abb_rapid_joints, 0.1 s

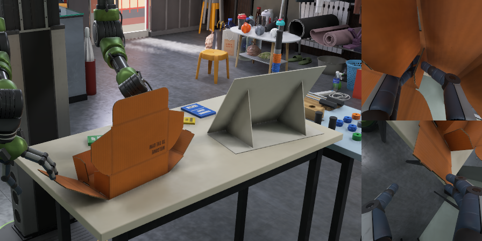R joints 15 15 72 -8 -94 -66, 558 -297 887, 28 41 -87, 57 65 50, 97, tips 0 -58 145, 12 56 146, -12 56 147. L joints -17 -1 78 -38 -58 -47, 554 120 843, 55 -29 -78, 11 96 -27, 0, tips 0 5 143, 12 -8 147, -12 -8 147. Torso joints 784. Base. Camera 1690 -741 1555, -71 60 -38, 63 77 3
T_ROB_R: MoveAbsJ [15.1,14.5,72.3,-8.0,-93.8,-66.0], vmax, fine, tool0;
T_ROB_R: g_MoveTo 96.5;
T_ROB_R: Set_thumb [0.0,-57.6,145.5];
T_ROB_R: Set_index [11.5,56.2,146.5];
T_ROB_R: Set_middle [-11.5,55.8,146.7];
T_ROB_L: MoveAbsJ [-17.0,-0.9,77.9,-38.0,-58.4,-47.2], vmax, fine, tool0;
T_ROB_L: g_MoveTo 0.0;
T_ROB_L: Set_thumb [0.0,5.4,143.1];
T_ROB_L: Set_index [11.5,-7.7,147.5];
T_ROB_L: Set_middle [-11.5,-7.8,146.8];
Set_torso [784.4];
Set_base [0.0,0.0,0.0];

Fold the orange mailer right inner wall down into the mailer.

T_ROB_R: MoveAbsJ [17.6,22.3,59.5,-12.6,-86.9,-78.2], vmax, fine, tool0;
T_ROB_R: g_MoveTo 96.4;
T_ROB_R: Set_thumb [0.0,-57.9,145.7];
T_ROB_R: Set_index [11.5,55.8,146.5];
T_ROB_R: Set_middle [-11.5,56.1,146.7];
T_ROB_L: MoveAbsJ [-16.9,-0.7,77.4,-37.8,-58.3,-47.3], vmax, fine, tool0;
T_ROB_L: Set_thumb [0.0,-7.9,137.7];
T_ROB_L: Set_index [11.5,18.3,131.5];
T_ROB_L: Set_middle [-11.5,15.0,134.7];
